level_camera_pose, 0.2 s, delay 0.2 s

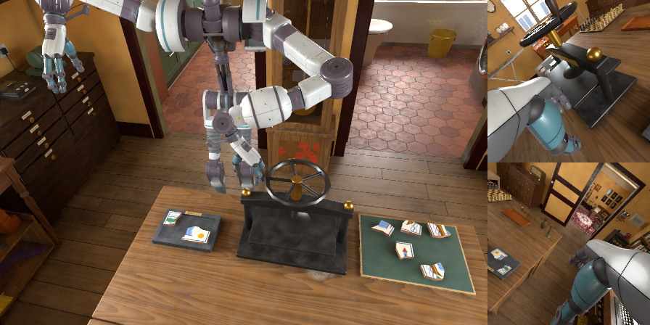R -630 519 1057, 1 100 0, -12 0 -99, 119, tips 21 -14 152, 30 130 154, 6 130 155. L -36 938 960, -4 100 1, -87 -4 49, 67, tips 22 -14 153, 30 -101 155, 5 -102 155. Base. Camera 1098, -4 67 74, 100 6 0
R342630514501600500488500401119t500500500i500500500m500500500 L491735490496600501413496549067t500500500i500500500m500500500 B500500500

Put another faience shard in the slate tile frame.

R342629514500600500488500401119 L522732492498600501419497559067
